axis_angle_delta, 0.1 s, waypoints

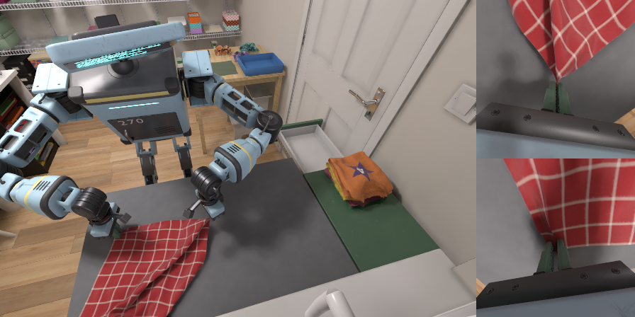R 473 -137 774, 0 1 -100, 99 -12 0, 9. L 510 212 826, 0 0 -100, -92 -39 0, 3. Base. Camera 917 217 1553, -67 15 -73, 22 98 0

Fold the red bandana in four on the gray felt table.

right position: 0.0 -0.1 -0.4; rotation: 0.17 -0.50 -0.85 0.5; gripper: 0.7
left position: 0.1 0.0 0.0; gripper: 0.5
base: 0.0 0.0 0.0
